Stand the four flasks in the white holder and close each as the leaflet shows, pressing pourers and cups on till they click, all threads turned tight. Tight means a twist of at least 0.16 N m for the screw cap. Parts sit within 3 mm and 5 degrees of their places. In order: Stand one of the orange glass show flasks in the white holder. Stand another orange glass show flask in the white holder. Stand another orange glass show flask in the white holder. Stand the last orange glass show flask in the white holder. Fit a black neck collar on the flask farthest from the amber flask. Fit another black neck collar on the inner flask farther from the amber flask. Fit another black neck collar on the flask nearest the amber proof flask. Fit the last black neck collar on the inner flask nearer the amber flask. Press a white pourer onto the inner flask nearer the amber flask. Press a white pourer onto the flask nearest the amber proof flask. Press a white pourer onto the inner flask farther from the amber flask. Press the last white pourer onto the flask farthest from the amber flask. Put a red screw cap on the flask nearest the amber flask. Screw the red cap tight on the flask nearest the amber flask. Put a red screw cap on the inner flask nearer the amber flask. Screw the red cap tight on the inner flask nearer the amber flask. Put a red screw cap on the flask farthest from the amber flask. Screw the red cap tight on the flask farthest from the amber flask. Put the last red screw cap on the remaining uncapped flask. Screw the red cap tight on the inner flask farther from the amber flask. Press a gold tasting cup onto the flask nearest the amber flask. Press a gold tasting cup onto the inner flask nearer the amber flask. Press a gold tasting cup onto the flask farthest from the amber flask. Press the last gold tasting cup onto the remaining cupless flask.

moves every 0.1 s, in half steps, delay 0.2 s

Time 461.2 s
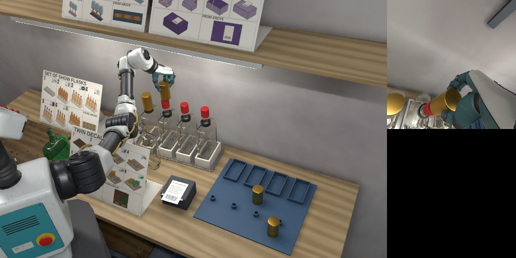C540 R446737606500600500574500567038t515520624i524573625m506573625r490542556l478542551e415717514

R500514496
hold
hold
hold
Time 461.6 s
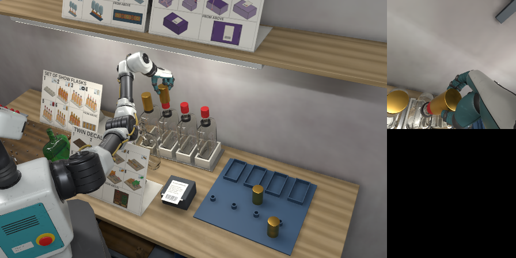C540 R446741606500600500574500567038t515520624i524573625m506573625r490542556l478542551e415719513

R498512497
R498528497
R500542496
R500542496
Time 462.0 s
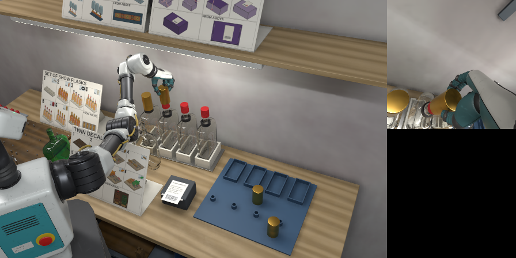C540 R445743606500600500574500567038t515520624i524573625m506573625r490542556l478542551e415720513

R500542496
R498540497
R498536497
R498532497
